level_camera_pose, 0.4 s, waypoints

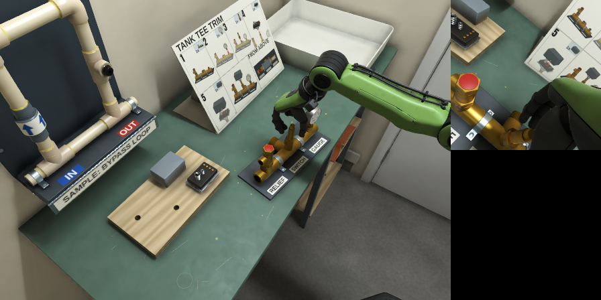R 172 654 616, 23 97 -11, -77 25 59, 41, tips 15 19 125, 24 75 126, 6 75 125, -10 40 66. Base. Camera 773, -1 77 64, 100 1 0
R543664404523597489423525559041t500500500i500500500m500500500r500500500 B500500500

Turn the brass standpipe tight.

R543664404506598517408499538041r500500499
